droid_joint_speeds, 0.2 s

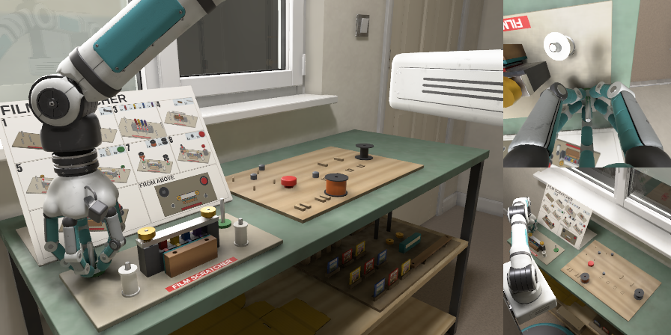R joints -70 74 53 0 53 21, 302 656 794, 0 0 -100, 67 74 -1, 20, tips 0 -17 145, 20 -7 146, 12 16 145, -10 14 145, -16 -5 145. Torso joints 734. Base. Camera -280 626 1103, 88 -37 -29, -39 -92 -2

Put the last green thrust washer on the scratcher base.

[0.00, 0.06, -0.04, 0.00, -0.01, 0.00, 0.97, 0.000, 0.000, 0.000, 0.000, 0.000, 0.000, 0.000, 0.000, 0.000, 0.000, 0.000, 0.000, 0.000, 0.000, 0.000, 0.000, 0.000, 0.000, 0.00]
